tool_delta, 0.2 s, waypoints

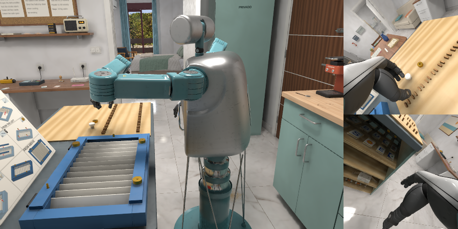R 68 545 1533, 7 100 -2, -96 8 28, 96, tips 15 -12 123, 21 106 124, 4 106 125. L -329 337 1113, 0 100 0, 100 0 -9, 36, tips 15 -21 124, 22 -72 125, 4 -73 125. Base. Camera 1340, -1 33 94, 100 2 0

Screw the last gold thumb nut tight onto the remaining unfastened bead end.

R500500500 L522474514500500490504t500502500i500498500m500498500 B500500500
